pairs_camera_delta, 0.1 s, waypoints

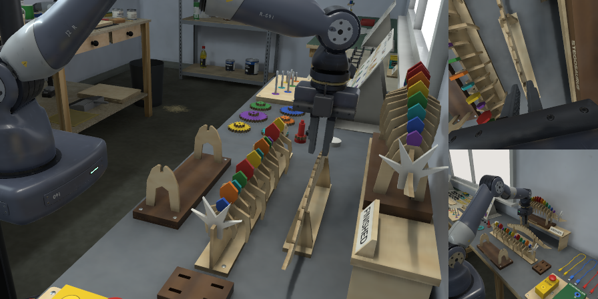R 182 -4 822, -4 91 41, 93 18 -31, 15. Base. Camera 491, 4 -91 -42

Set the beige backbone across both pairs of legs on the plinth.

position x=+0 y=+2 z=+0 rotation rx=-0.3 ry=+0.0 rz=-0.3 grip=-1 | base forward=+0 left=+0 turn_left=+0.0
